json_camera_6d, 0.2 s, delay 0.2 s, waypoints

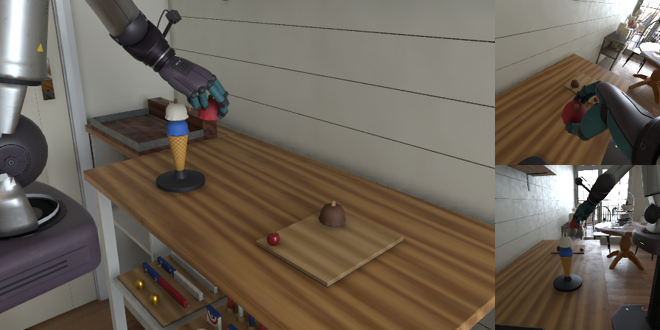R -82 -125 1002, 26 67 69, 84 19 -50, 45, tips 17 16 124, 23 76 125, 5 77 125, -10 43 56, -22 42 51. Camera 493, -1 -93 -36
{"arm": {"position": [-0.082, -0.125, 1.002], "rotation": [0.470, -0.713, 0.521, 0.845, 0.191, -0.499], "gripper": 0.045, "thumb": [0.017, 0.016, 0.124], "index": [0.023, 0.076, 0.125], "middle": [0.005, 0.077, 0.125], "ring": [-0.010, 0.043, 0.056], "little": [-0.022, 0.042, 0.051]}}

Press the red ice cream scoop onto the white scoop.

{"arm": {"position": [-0.171, -0.177, 1.056], "rotation": [0.354, -0.734, 0.580, 0.915, 0.143, -0.378], "gripper": 0.031, "thumb": [0.020, 0.065, 0.103], "index": [0.021, 0.050, 0.117], "middle": [0.005, 0.051, 0.116], "ring": [-0.011, 0.043, 0.056], "little": [-0.022, 0.042, 0.051]}}
